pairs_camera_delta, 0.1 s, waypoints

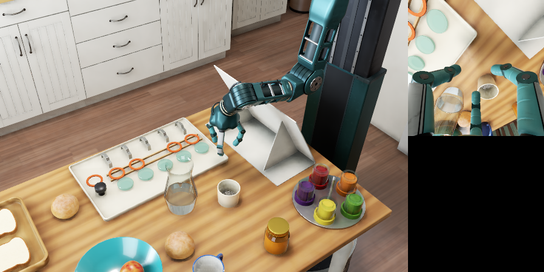R 67 28 1525, 0 77 64, 72 45 -54, 62, tips 0 -39 153, 34 20 152, -34 20 152. Base. Camera 1155, 0 -76 -65

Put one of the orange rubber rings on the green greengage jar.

position x=-66 y=-33 z=+62 rotation rx=+0.5 ry=+12.9 rz=+11.4 grip=+1 thumb thumb_x=+0 thumb_y=+0 thumb_z=-1 index index_x=+0 index_y=+1 index_z=+0 middle middle_x=+0 middle_y=+0 middle_z=+0 | base forward=+0 left=+0 turn_left=+0.0
